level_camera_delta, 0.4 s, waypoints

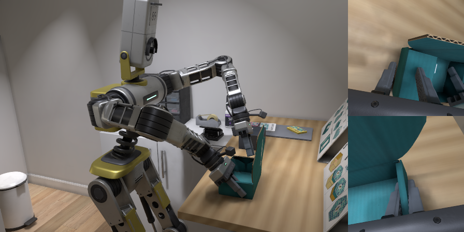R 206 567 943, 66 70 -28, -40 0 -92, 9. L 274 510 1128, 19 88 -44, -37 -35 -86, 36. Base. Camera 1450, -1 29 96, 100 4 0

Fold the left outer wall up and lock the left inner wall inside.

R501502501499500500498 L495520475512495475501 B500500500
